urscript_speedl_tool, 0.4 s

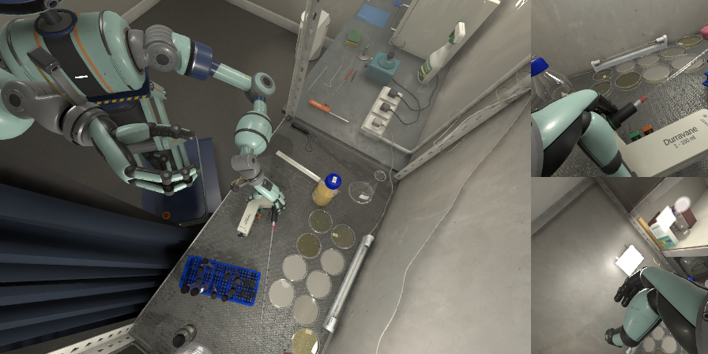R -104 339 181, 95 23 21, 19 8 -98, 45, tips 15 17 124, 24 77 125, 7 77 126, -10 40 66. L 40 890 260, -9 97 -21, -95 -2 33, 96, tips 17 23 119, 21 -104 125, 4 -106 126, -12 -108 121. Camera 945, 4 92 39, 100 -5 0

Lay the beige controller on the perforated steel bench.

speedl(in_tool([0.000, 0.000, 0.000, 0.00, 0.00, 0.00]), a=5) # right
rq_move(135) # right
set_thumb([0.000, 0.000, 0.000]) # right
set_index([0.000, 0.000, 0.000]) # right
set_middle([0.000, 0.000, 0.000]) # right
set_ring([0.000, 0.000, 0.000]) # right
speedl(in_tool([-0.013, 0.002, 0.054, -0.02, -0.11, -0.02]), a=5) # left
rq_move(0) # left
set_thumb([0.000, 0.000, 0.000]) # left
set_index([0.000, 0.000, 0.000]) # left
set_middle([0.000, 0.000, 0.000]) # left
set_ring([0.000, 0.000, 0.000]) # left
